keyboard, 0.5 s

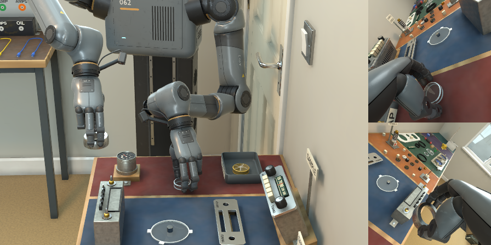R -206 634 1295, 0 100 -1, 12 -1 -99, 50, tips 16 13 123, 27 80 125, 6 80 125, -14 43 56. L -2 815 1391, 0 100 0, -37 0 93, 54, tips 17 -11 123, 27 -82 124, 6 -82 124, -13 -41 66. Camera 1631, 0 42 91, 100 0 0

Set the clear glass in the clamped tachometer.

R> x15 L> r1 x17 thumb 0 -5 0 index 0 6 0 middle 0 8 0
